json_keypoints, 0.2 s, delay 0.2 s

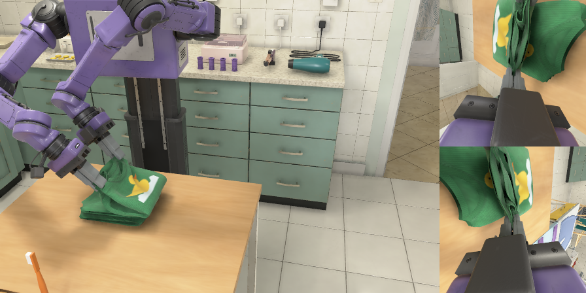R 501 42 915, -7 63 -77, 4 77 63, 8. L 368 42 917, 15 62 -77, -4 -77 -63, 6. Base. Camera 1303 490 1504, -86 -14 -49, -15 99 -2
{"right": {"points": [509.9, -34.4, 1007.6, 500.6, 30.8, 906.3, 501.6, 52.2, 923.7]}, "left": {"points": [350.1, -32.7, 1009.5, 367.5, 32.2, 909.2, 368.5, 52.2, 925.6]}, "base": [0.0, 0.0, 0.000]}

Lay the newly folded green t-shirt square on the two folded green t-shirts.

{"right": {"points": [508.1, -63.7, 974.7, 499.1, 8.9, 878.6, 500.0, 29.2, 898.0]}, "left": {"points": [347.6, -62.4, 975.9, 365.9, 10.3, 881.4, 366.6, 27.7, 898.0]}}
